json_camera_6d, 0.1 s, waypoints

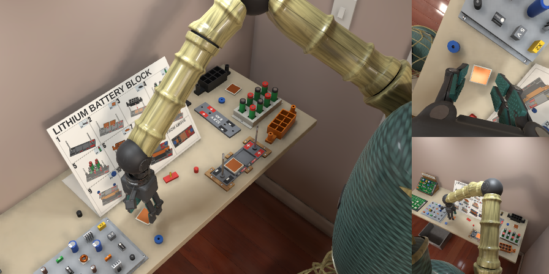R -172 200 1249, 0 67 75, -88 -35 32, 59. Camera 1964, 0 -67 -75
{"arm": {"position": [-0.172, 0.200, 1.249], "rotation": [-0.477, 0.657, -0.584, -0.879, -0.353, 0.321], "gripper": 0.059}}

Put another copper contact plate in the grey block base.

{"arm": {"position": [-0.172, 0.211, 1.263], "rotation": [-0.477, 0.657, -0.584, -0.879, -0.353, 0.320], "gripper": 0.059}}
